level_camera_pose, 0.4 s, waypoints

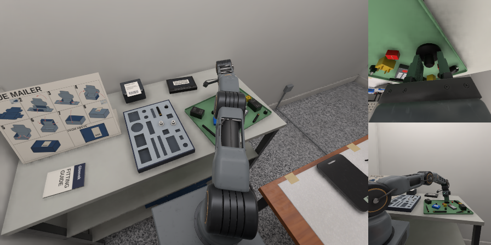R 235 637 734, 21 98 1, -7 0 100, 33. Base. Head -21 50. Camera 672, 0 77 64, 100 0 0
R559659433521598501493500600033 B500500500 E500500

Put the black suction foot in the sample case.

R559659433521598501494500600000
